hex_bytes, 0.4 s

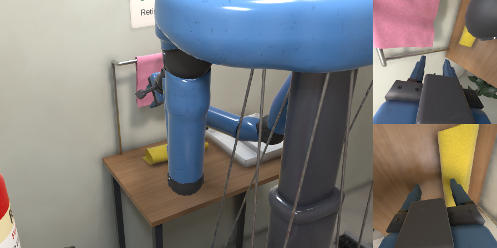R -24 849 1380, -11 97 20, -47 -23 85, 76. L -120 585 1322, -37 64 67, 31 77 -56, 46. Base. Camera 1693, 0 46 89, 100 0 0

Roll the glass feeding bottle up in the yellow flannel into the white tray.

806A038297597FD7FE319800800800800800800834800800800
